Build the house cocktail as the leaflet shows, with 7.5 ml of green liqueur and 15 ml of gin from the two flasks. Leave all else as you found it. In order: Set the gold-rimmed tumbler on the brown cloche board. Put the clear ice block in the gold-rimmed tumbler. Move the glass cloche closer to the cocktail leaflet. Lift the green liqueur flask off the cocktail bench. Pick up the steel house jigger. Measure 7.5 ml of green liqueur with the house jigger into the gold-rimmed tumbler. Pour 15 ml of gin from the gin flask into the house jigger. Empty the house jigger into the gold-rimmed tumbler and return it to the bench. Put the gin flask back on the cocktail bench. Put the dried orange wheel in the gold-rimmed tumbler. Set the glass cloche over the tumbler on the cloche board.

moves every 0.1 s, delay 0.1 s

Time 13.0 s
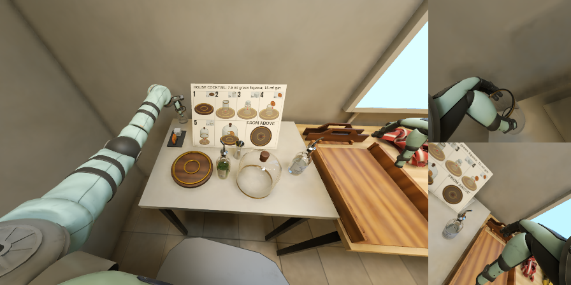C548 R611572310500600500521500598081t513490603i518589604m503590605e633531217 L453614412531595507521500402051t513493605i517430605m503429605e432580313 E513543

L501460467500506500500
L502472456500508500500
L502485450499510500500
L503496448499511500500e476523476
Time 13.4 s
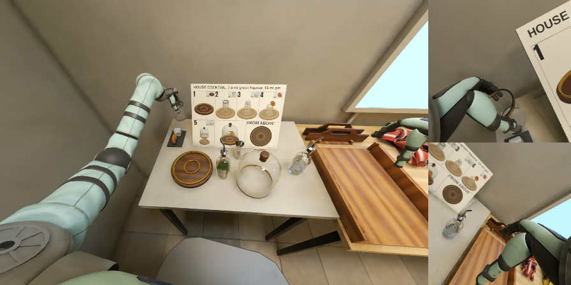C548 R611572310500600500521500598081t513490603i518589604m503590605e633531217 L454600397531595505512501401051t513493605i517430605m503429605e424587308 E513543

L504503447499511499500
L505506447499512499500
L507507448499513500500
L510508448499513500500
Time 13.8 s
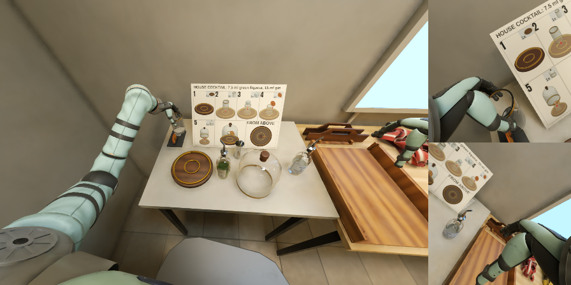C548 R611572310500600500521500598081t513490603i518589604m503590605e633531217 L457602371531595499493501400051t513493605i517430605m503429605e411599293 E513543

L514509449499514499500
L518509450498515499500e493514476
L522510453498516500500
L524511457499516500500
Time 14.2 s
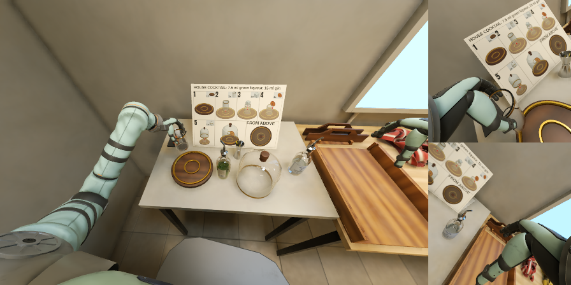C548 R611572310500600500521500598081t513490603i518589604m503590605e633531218 L463606352530595492475500403051t513493605i517430605m503429605e408605284 E513543

L522513463499514499500
L518513471499511499500
L512511482499507500500
L505508491500504500500
